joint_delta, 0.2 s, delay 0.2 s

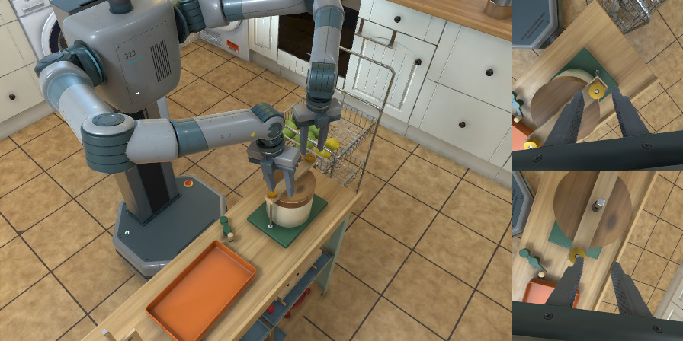R joints 103 19 -106 92 98 -68 147, 660 -12 246, 13 14 -98, 96 23 16, 46. L joints 106 33 -111 97 -78 77 -154, 632 179 242, 0 0 -100, 57 82 0, 46. Torso joints 722. Base. Camera 1048 -582 1090, -43 51 -75, 77 64 0

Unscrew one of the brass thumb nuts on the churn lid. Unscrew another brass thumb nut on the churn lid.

R518447472467575424558500 B500500500
